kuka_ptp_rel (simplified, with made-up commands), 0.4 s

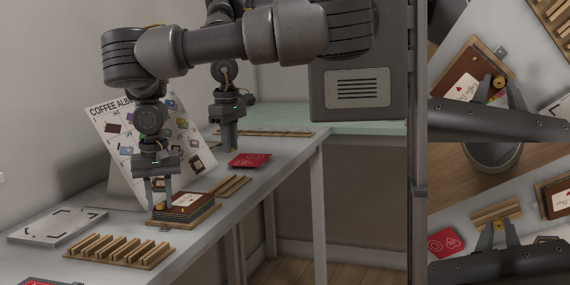R joints 100 28 -114 134 -70 -7 -145, 375 -198 123, 0 0 -100, 37 93 0, 21. L joints 86 4 -108 86 -72 -3 102, 500 38 50, 0 0 -100, 94 33 0, 32. Torso joints 759. Base. Camera 42 1255 499, 24 -94 -24, -97 -23 -8

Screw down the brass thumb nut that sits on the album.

R: PTP_REL {A1 -0.05, A2 0.09, A3 -0.02, A4 -0.01, A5 0.03, A6 -0.03, A7 -0.11}
R: GRIP(18.0)
L: PTP_REL {A1 -0.01, A2 -0.02, A3 0.04, A4 0.00, A5 -0.10, A6 0.03, A7 46.77}
